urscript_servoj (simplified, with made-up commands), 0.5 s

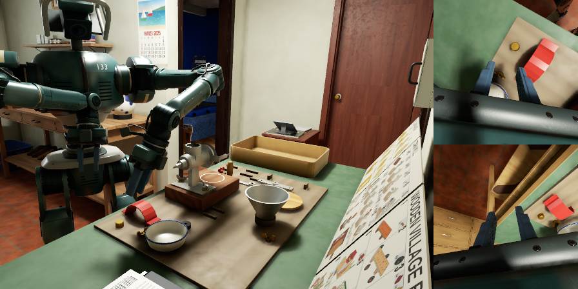R joints 91 6 -105 135 -111 97 -31, 259 -27 126, 34 -12 -93, 33 94 0, 33. L joints 95 31 -110 91 -68 54 -89, 486 53 123, -3 -41 -91, -65 70 -29, 37. Torso joints 467. Base. Camera 1195 -142 450, -82 51 -27, 53 85 3
right: servoj([1.5850, 0.1007, -1.8316, 2.3506, -1.9339, 1.6960, -0.5363])
right: rq_move(179)
left: servoj([1.6667, 0.5401, -1.9264, 1.5877, -1.1865, 0.9345, -1.5571])
left: rq_move(169)
set_torso([0.467])
set_base([0.000, 0.000, 0.0000])

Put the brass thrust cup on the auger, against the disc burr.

right: servoj([1.5825, 0.0981, -1.8353, 2.3465, -1.9368, 1.6947, -0.5372])
left: servoj([1.7119, 0.1851, -2.0687, 1.5177, -1.3810, 1.0985, -1.4712])
set_torso([0.468])
set_base([0.000, 0.000, 0.0003])
